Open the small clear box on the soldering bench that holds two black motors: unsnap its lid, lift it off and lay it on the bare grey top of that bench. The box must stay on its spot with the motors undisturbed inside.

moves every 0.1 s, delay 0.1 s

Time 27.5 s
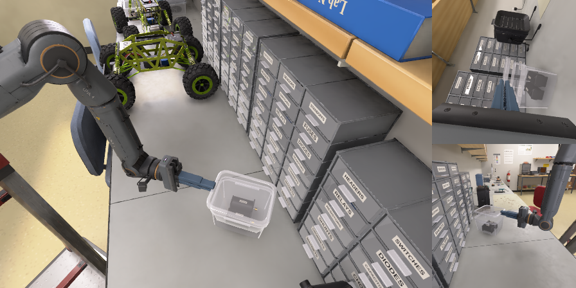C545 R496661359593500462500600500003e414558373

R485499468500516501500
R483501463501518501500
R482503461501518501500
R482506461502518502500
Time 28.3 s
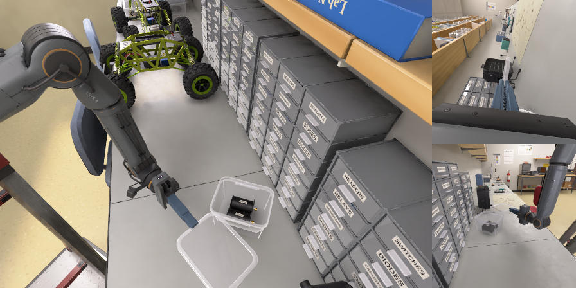C545 R482669329564509424494600507003e417558370

R495540490506505506500
R498534495506502504500
R499527497505501503500
R499522499504500503510
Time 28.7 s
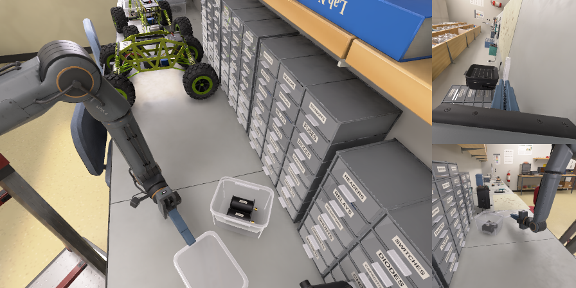C545 R480685325557521421488598517003e420566369

R500519500506500505500
R500517500509500506500
R500514500510500507500
R500510500508500506500
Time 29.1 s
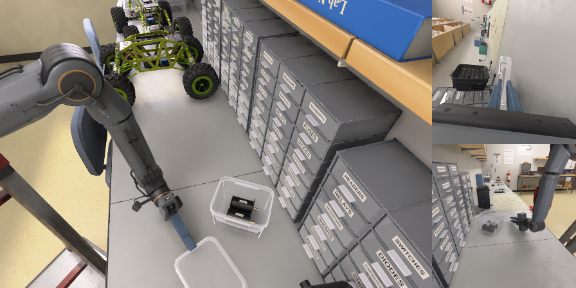C545 R479693324555533423481595527013e422567368

R500505500505500504500
R500502500
hold
hold
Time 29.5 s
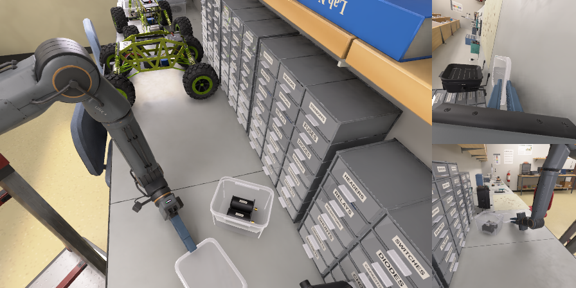C545 R479695325553540425477592532013e422564366

R500501500506500504500
R500502500512500509500
R499501501514500511500
R498501503514500511504
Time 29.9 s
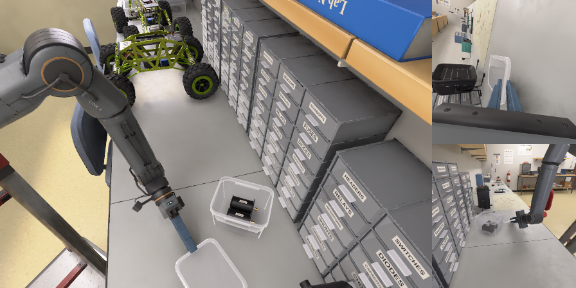C545 R479696325549552431469585543013e422558362

R496500505513500509500
R494498508512500508527
R492491510507500505500
R491484511503500502538
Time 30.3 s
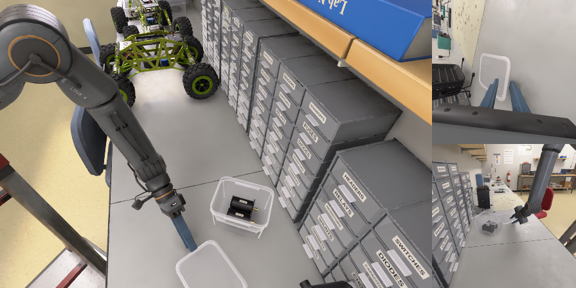C545 R478695327542570442460572557039e420546355

R493471511
R494460507
R496460506
R497466503
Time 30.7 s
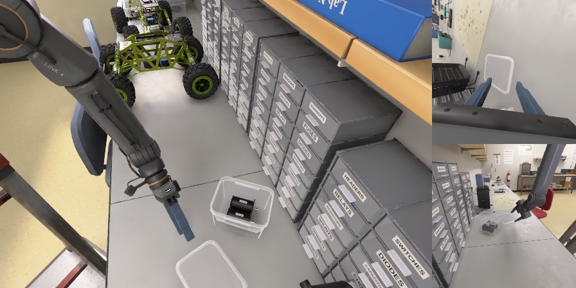C545 R474681332542571443459571558070e413534354

R498477502
R498487501
R500495500
hold
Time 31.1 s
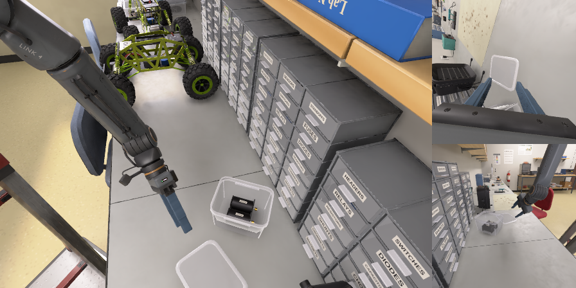C545 R474673332541571443459571558070e407526352

hold
R500499500
hold
hold
hold
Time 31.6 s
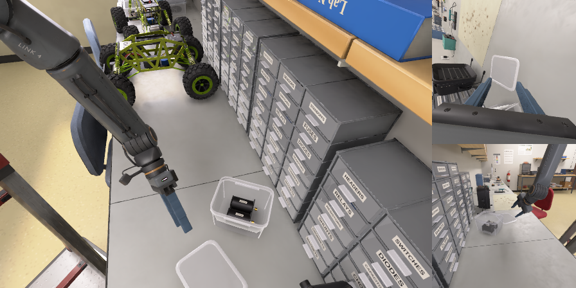C545 R474672332541571443459571558070e407525352

hold
hold
hold
hold
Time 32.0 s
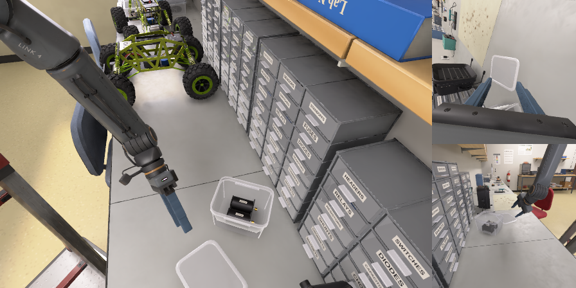C545 R474672332541571443459571558070e407525352

hold
hold
hold
hold
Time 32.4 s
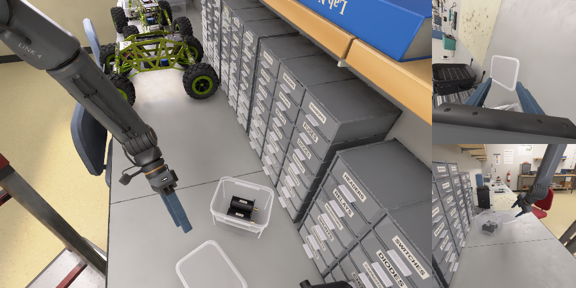C545 R474672332541571443459571558070e407525352

done
